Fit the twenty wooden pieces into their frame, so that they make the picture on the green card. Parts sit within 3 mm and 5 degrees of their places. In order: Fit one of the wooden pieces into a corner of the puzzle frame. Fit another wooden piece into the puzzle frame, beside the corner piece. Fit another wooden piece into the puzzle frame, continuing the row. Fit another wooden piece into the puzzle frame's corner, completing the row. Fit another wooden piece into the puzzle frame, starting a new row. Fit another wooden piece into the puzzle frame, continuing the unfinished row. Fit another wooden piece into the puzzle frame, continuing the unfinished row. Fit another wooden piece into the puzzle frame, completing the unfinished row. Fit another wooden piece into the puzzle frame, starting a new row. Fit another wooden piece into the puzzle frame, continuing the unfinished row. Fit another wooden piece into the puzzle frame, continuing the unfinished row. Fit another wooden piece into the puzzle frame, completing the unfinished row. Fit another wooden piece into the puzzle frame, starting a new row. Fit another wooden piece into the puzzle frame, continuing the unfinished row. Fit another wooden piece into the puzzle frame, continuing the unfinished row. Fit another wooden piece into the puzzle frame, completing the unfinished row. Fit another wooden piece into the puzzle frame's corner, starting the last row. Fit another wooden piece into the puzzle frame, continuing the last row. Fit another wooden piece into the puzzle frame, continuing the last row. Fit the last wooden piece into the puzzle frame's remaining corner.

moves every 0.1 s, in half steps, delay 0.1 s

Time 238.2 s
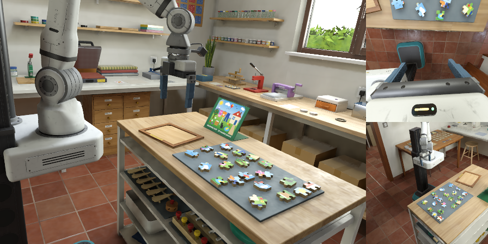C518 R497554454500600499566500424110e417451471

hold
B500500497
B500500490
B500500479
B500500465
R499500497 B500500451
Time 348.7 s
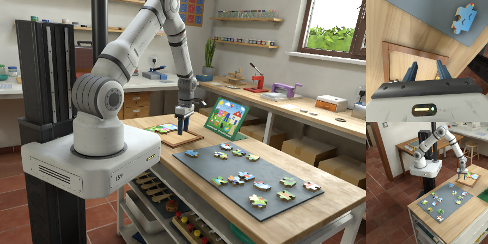C518 R511615548500600500460500408050e481481502

R592500394499472497500
R592500394499472497500
R593498397498474499500
R593500397498474499500
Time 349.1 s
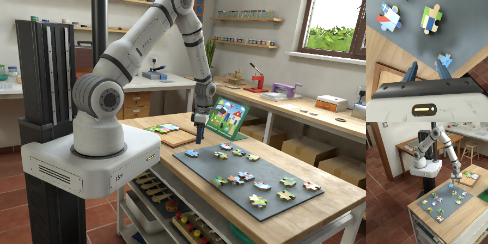C518 R532615523500600501482501402050e495478487

R593500397500472500500
R593500397500472500500
R593500395498472499500
R595500396499472497500
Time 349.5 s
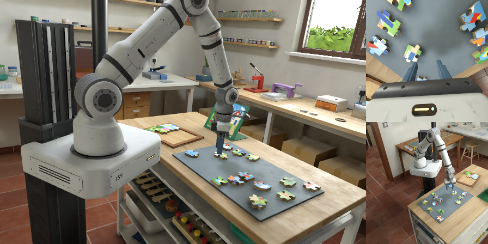C518 R550615501499600501501501400050e505480475

R593500397498470499500
R593500397498470499500
R593500397498468499500
R595500396501468498500
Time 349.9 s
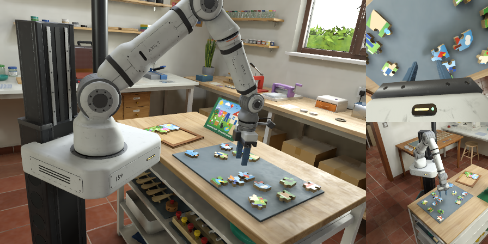C518 R566615482499600500519500402050e512482465

R594500398501466498500
R592502398498466499500
R580504408498468499500
R568508422498472499500
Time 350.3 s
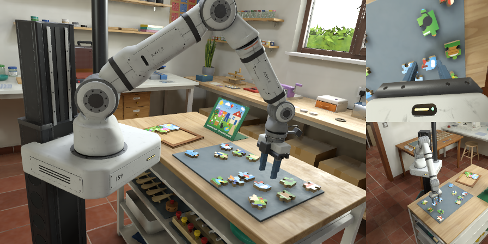C518 R587615458499600500544500410050e523491450

R549514447498480499500
R533518465498486499500
R515516483
R504512493501498498500
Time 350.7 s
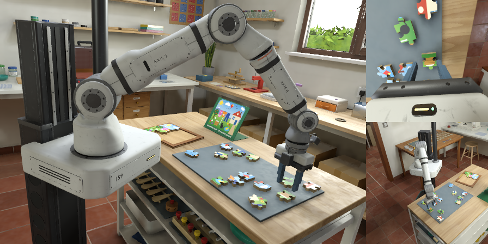C518 R596618448499600500555500417050e527496446

R500506500
hold
hold
R499500502
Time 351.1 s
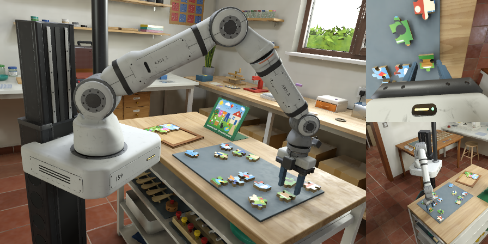C518 R596619447500600500556500417050e528498445

hold
hold
R500510500
R497520501
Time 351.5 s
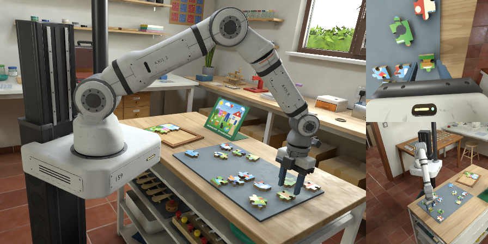C518 R596619447500600500556500417050e528498445

R497524501
R499518502
R502512501
R500508500
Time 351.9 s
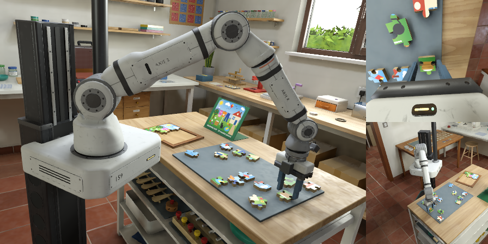C518 R596624447500600500556500417050e529500445

hold
R498502499
R500502500500500500460
R500502500500500500460
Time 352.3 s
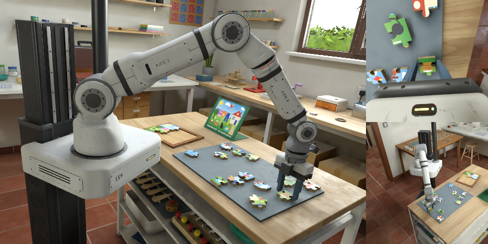C518 R596625447500600500556500417048e529501445

R500500500500500500460
R500498500500500500490
R500498500500500500490
R500498500500500500490
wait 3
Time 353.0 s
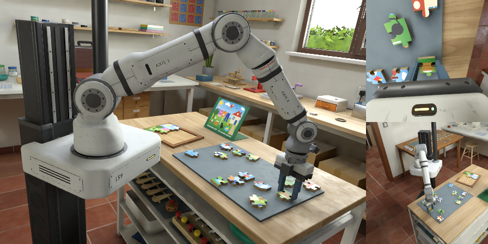C518 R596625447500600500556500417043e529501445

hold
R500486500
R496470503500498500500
R484458514500490500500
R469456531500478500500
R443466556500460500500
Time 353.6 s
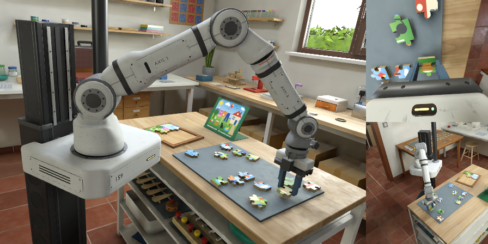C518 R595620448500600500558500419043e527497446

R420478578500446500500
R406490594499436502500
R402496596499430502500
R399500597500428500500
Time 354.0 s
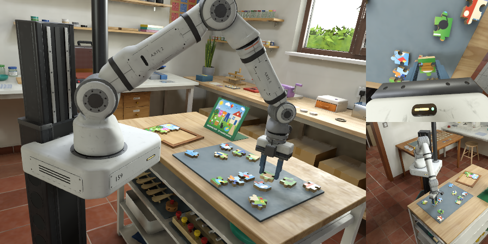C518 R578615466500600499586500449043e517485457

R399500597502426501500
R401498598502426501500
R402498596502424501500
R402500596500422500500
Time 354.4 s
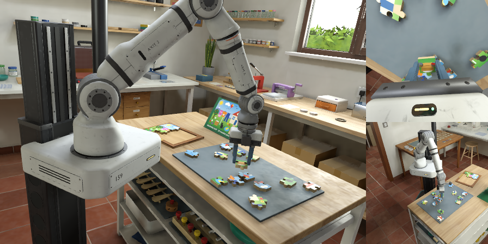C518 R558615486500600500600500500043e507479469

R401500598500422500500
R401500598501420503500
R402500596501420503500
R402498596502420501500
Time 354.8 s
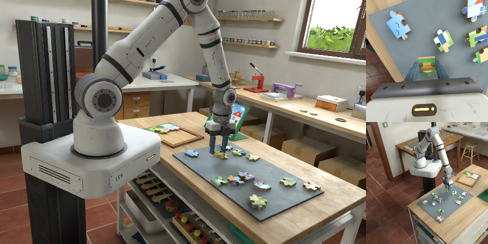C518 R541615504500600500588500547043e499477479

R401500598502418501500
R401500598502418501500
R401500598500418500500
R403500599500420500500
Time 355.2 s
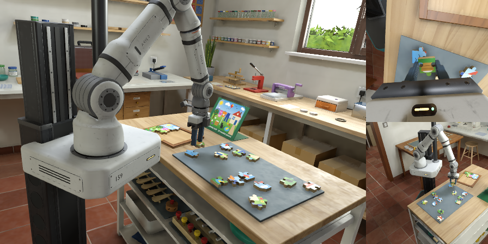C518 R519615527500600500541500591043e485476494

R403500599501420503500
R403500599501420503500
R403500599502420501500
R403500599502424501500
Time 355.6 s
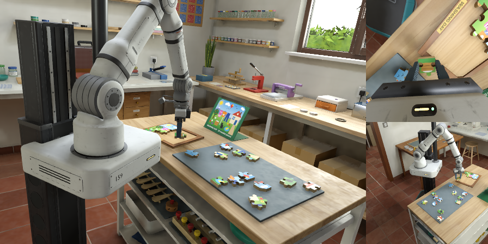C518 R499615548500600499485501599043e473479504

R406502598502426501500
R416506587501434503500
R428512571501446503500
R450520551502464501500
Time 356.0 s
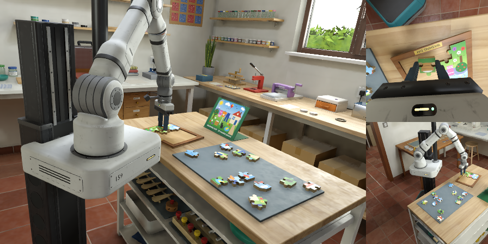C518 R482615565500600500443501582043e464482512

R470524532500478500500
R487520516500488500500
R496514507
hold
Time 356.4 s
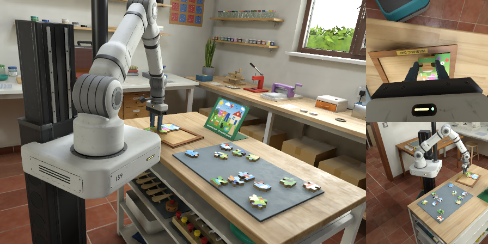C518 R475620573500600500428500569043e461488518

hold
hold
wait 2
R500504500
R500508500
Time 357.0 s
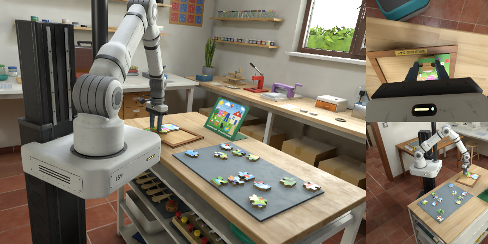C518 R475620573500600500428500569043e461488518

R500508500
R500506500
R500504500
R500504500
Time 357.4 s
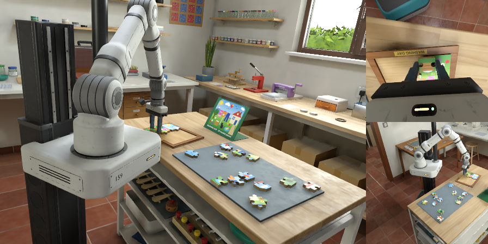C518 R475622573500600500428500569043e461489519

R500504500
hold
R500502500
R500504500
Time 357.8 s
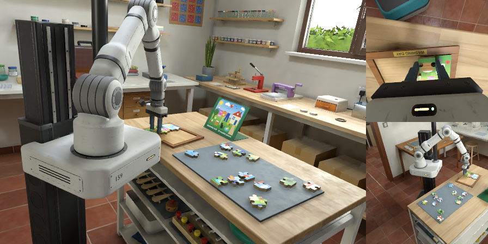C518 R475623573500600500428500569043e461490519

hold
hold
hold
hold
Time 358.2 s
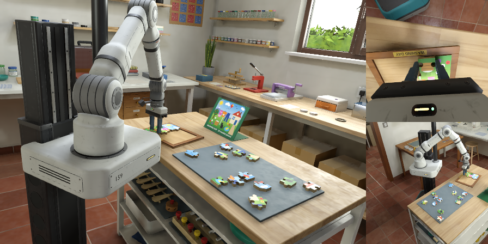C518 R475623573500600500428500569043e461490519

R500500500500502500500
hold
R499502502
hold
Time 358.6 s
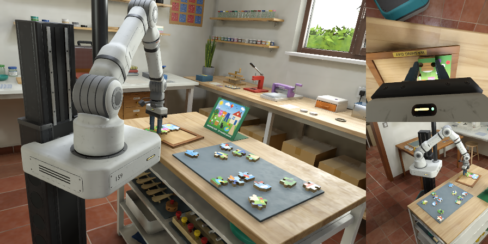C518 R475624573500600500428500570043e461490519

R500504500
hold
hold
R500500500500500500510
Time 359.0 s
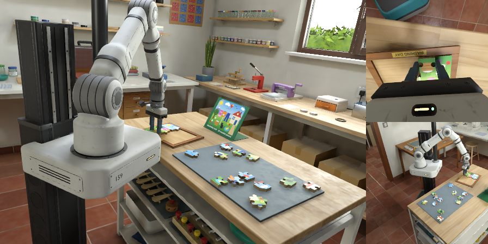C518 R475624573500600500428500570043e461490520

R500500500500500500507
hold
hold
hold
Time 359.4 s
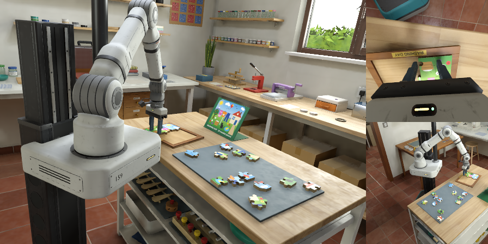C518 R475624573500600500428500570050e461491520

hold
R500488500
R502474496500502500500
R516460486500512500500
R537458472500526500500
R568466449500546500500
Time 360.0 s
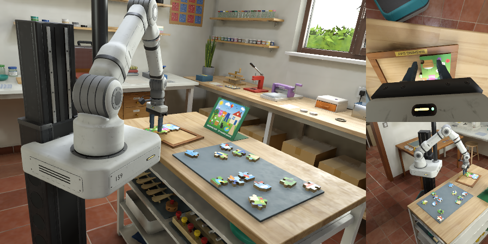C518 R477619571500600500432500574050e462485515

R594480429500564500500
R609490416500576500500
R613496414500582500500
R613500414498584499500
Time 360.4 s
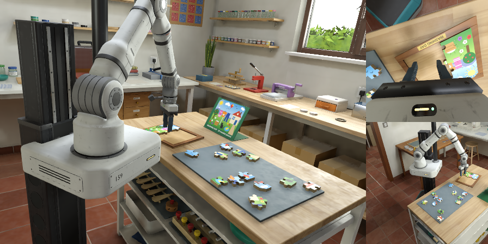C518 R496615556500600500472500596050e474480506

R613502414498584499500
R613500414498582499500
R614498412498582499500
R616500413498584499500
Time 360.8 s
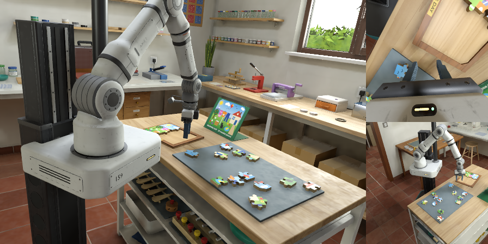C518 R516615540499600500524500597050e484479498

R616500413498584499500
R615500415498582499500
R615500415498582499500
R615500415499582497500
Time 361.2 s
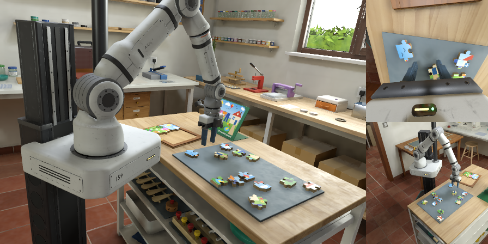C518 R539615522499600500574501567050e497480488

R616502413498580499500
R616500413500578500500
R615500415500578500500
R615500415499576497500
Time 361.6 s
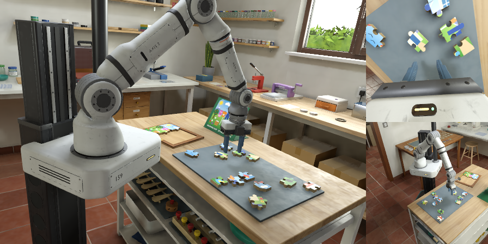C518 R565615501499600501600501509050e512486474

R613500414498574499500
R613500414498574499500
R612500416498572499500
R601504425498562499500
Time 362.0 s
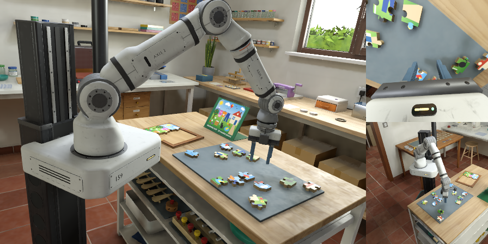C518 R588615483499600500590501457050e523495463

R586510436500552500500
R562516453501538498500
R540518469499526497500
R520516488
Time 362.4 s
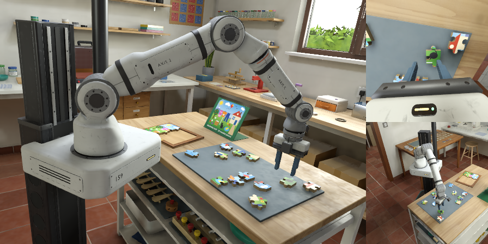C518 R603617470499600500570501429050e530504457

R506514496
R500506500500500500500
hold
R500500500
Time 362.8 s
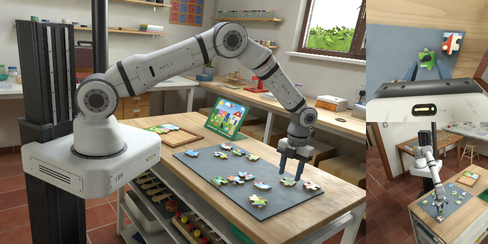C518 R605619469500600500568500427050e531506457

hold
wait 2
R500510500
R500520500
R500524500
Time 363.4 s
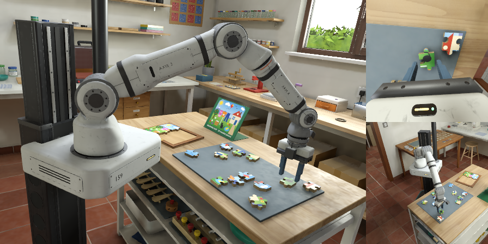C518 R605621469500600500568500427050e531506457

R500518500
R500512500
R500508500
hold
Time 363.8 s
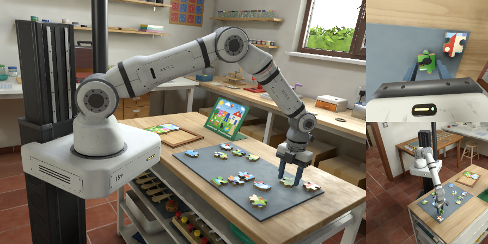C518 R605624469500600500568500427050e532509457

R500502500
R500500500500500500460
R500500500500500500460
R500500500500500500460
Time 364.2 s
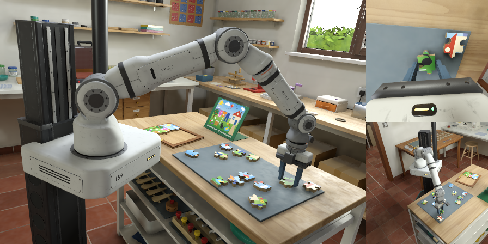C518 R605625469500600500568500427044e532509457

R498500499500500500490
R500500500500500500490
R500500500500500500490
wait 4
R499484502
R496470503
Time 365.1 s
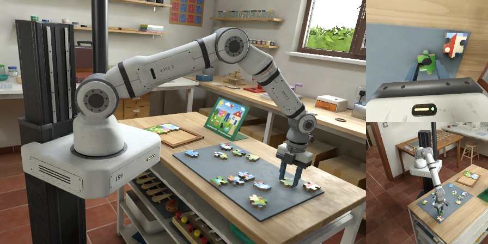C518 R605625469500600500568500427043e532509457

R483458512500506500500
R465458525500516500500
R438466547500528500500
R413476566500536500500
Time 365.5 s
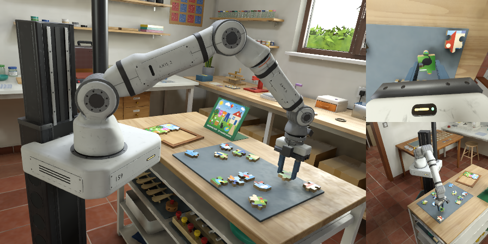C518 R602618471500600500564500423043e529503459

R398488578500542500500
R394496581499544502500
R391500582501542503500
R391500582502542501500
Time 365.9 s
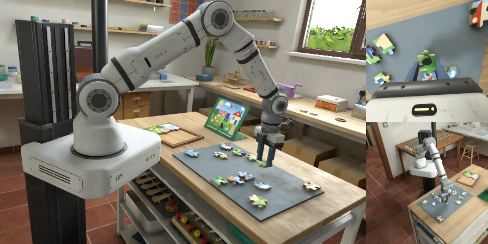C518 R580615489500600499537499407043e517489470

R391498582500540500500
R391498582499540502500
R391498582501538503500
R391500582502538501500
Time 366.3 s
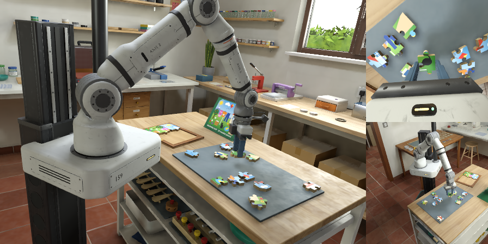C518 R558615506500600499509499400043e506483480

R392500580500536500500
R391500582500536500500
R391498582502536501500
R391500582502534501500
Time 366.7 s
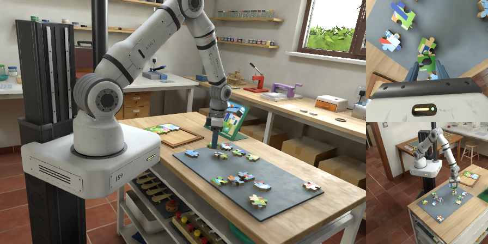C518 R536615524501600499483500401043e494480490

R394500581501534503500
R393500583499534502500
R393498583500534500500
R393498583502534501500
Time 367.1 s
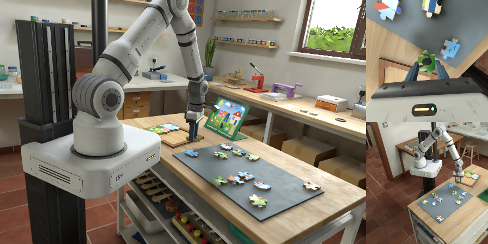C518 R515615541500600499460499408043e482479500

R394500581502534501500
R398502578501534503500
R408506572500530500500
R423514560500526500500
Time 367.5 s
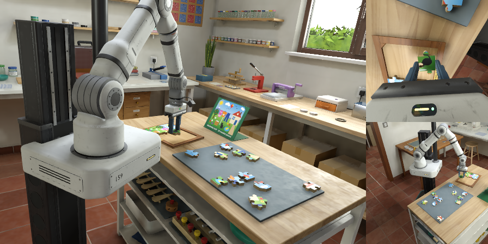C518 R493615558500600500439500420043e470482509

R445520542502518501500
R467524526501512503500
R486520511
R496514503500502500500
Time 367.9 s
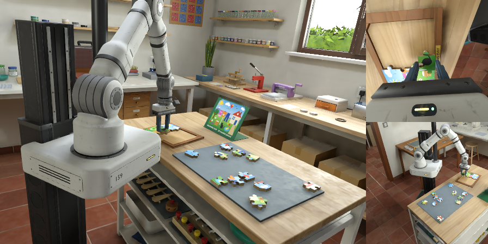C518 R483619566500600500430499428043e466486514

R500506500
R500502500
hold
hold
hold
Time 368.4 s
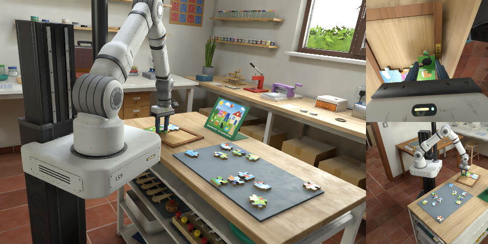C518 R483621566500600500430500428043e466486515

R500504500
R500508500
R500508500
R500504500
R500504500
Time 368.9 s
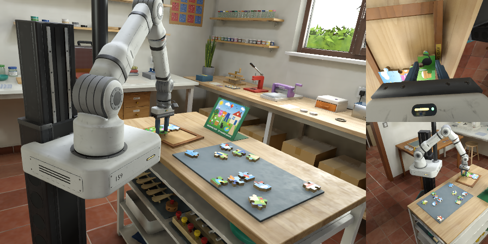C518 R483622566500600500430500428043e466487516

R500504500
R500504500
R500504500
R500504500
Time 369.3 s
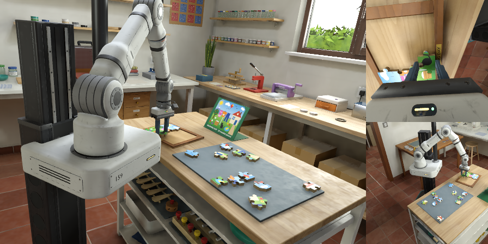C518 R483623566500600500430500428043e466488516

hold
hold
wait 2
R498500499
hold
